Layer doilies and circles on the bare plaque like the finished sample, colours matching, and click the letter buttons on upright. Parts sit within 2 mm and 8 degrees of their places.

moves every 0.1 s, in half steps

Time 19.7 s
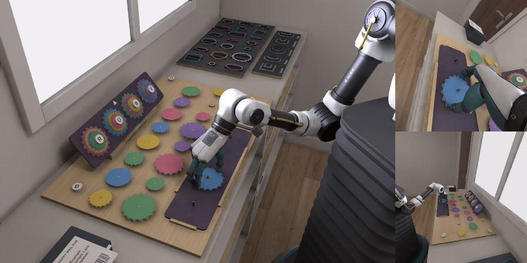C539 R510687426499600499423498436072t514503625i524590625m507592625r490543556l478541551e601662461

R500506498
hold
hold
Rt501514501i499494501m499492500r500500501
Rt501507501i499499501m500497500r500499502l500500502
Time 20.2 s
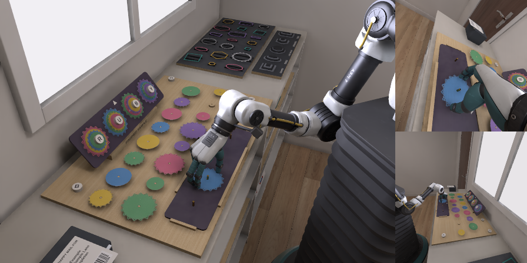C539 R510687426499600499423498436072t515503625i524589626m506591625r490543556l478541551e601662460

Rt500498500i500504500m500502500r500499505l501497505
Rt500495499i500506499m500504500r500498505l500498504
Rt500494499i500506499m500504500r500499504l500499503
Rt501494499i500505499m500504500l500500502
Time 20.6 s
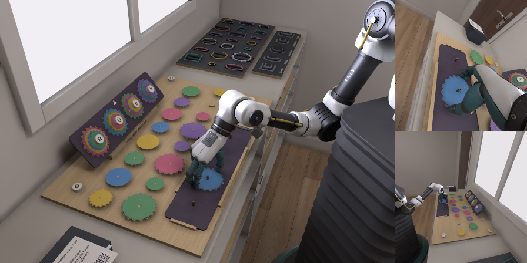C539 R509687426499600499423498436081t515499624i524595625m506595625r490541562l478539556e601662460

R502496498m500501500r500500502
R502488498i500501500r500500502l501500502
R502476498i500499501r500500502
R500464498t500501501i500498501r500500502l501500502
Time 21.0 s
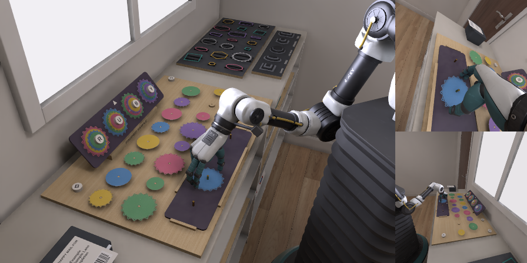C539 R510685426499600498423498436085t515496624i524597625m506596625r490541564l479539558e601662460

R489454505500496500500
R469448516500490500500t500502500i500499500r500499501l500500501
R445456533502484500500r500499501
R423474544502478500500
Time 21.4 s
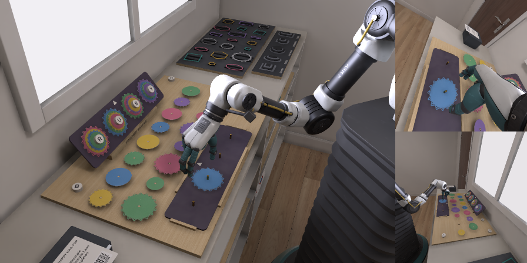C539 R503677430499600499428499430082t515499624i524595626m506596625r490540566l479539560e592659465

R410494552500474500500
R406506553500472500500
R417510547500474500500
R434512535500480502500
